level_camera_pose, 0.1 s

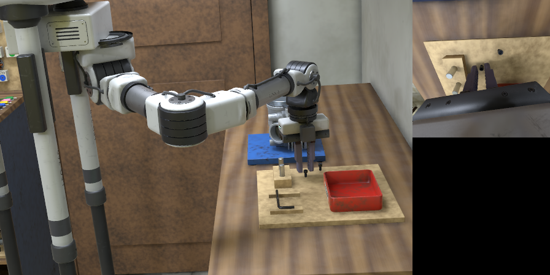R 188 618 1535, 0 100 0, 99 0 14, 16. Base. Camera 657, -3 32 95, 100 8 0
R547654634500600500599500514016 B500500500

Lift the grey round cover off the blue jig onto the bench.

R547652634
